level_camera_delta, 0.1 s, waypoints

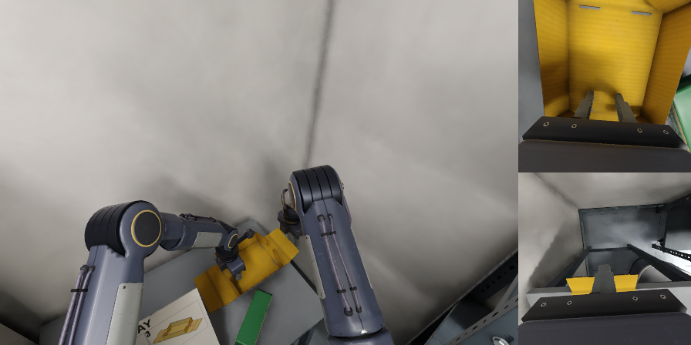R 124 769 563, 5 100 3, 58 0 -81, 0. L -84 781 432, 8 99 6, 57 0 -82, 40. Base. Camera 795, 0 62 79, 100 0 0

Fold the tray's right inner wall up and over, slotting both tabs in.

R490487494492505512540 L500512498500501499500 B500500500
